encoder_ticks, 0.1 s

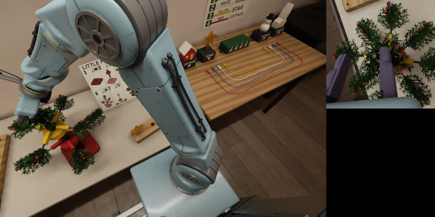R joints -34 21 5 107 -103 -32 -87, 452 426 411, 16 72 -67, 98 -22 0, 44. Torso joints 537. Base. Camera 3 152 811, 49 -25 -83, -46 -89 0
1656,2291,2107,3270,877,1679,1058,44,537,0,0,2048

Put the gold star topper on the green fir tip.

1659,2287,2103,3268,871,1671,1067,44,537,0,0,2048
